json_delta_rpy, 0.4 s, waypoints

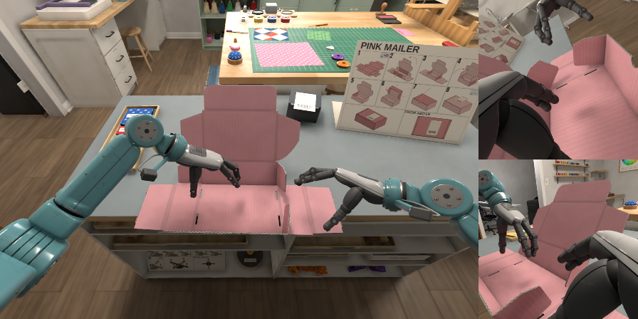R 411 -169 904, -20 74 -64, 89 41 20, 96, tips 15 -10 123, 21 105 125, 4 104 125. L 474 63 868, -16 -15 -98, -23 97 -11, 96, tips 15 11 124, 21 -104 125, 4 -104 125. Base. Head 0 48. Camera 159 0 1330, 67 0 -74, 0 -100 0

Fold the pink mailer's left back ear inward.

{"right": {"position": {"x": 22.7, "y": 29.9, "z": 23.2}, "rotation": {"roll": -15.3, "pitch": -9.3, "yaw": 19.6}, "thumb": {"thumb_x": 0.0, "thumb_y": 0.2, "thumb_z": -0.1}, "index": {"index_x": -0.2, "index_y": -0.9, "index_z": 0.9}, "middle": {"middle_x": 0.1, "middle_y": 0.2, "middle_z": 0.0}}, "left": {"position": {"x": 16.4, "y": 104.1, "z": 18.8}, "rotation": {"roll": -7.7, "pitch": 11.9, "yaw": 20.3}, "thumb": {"thumb_x": 0.2, "thumb_y": -0.8, "thumb_z": -0.2}, "index": {"index_x": -0.1, "index_y": -0.1, "index_z": 0.0}, "middle": {"middle_x": -0.1, "middle_y": 0.4, "middle_z": -0.1}}, "base": {"forward": 0.0, "left": -0.1, "turn_left": 0.0}}
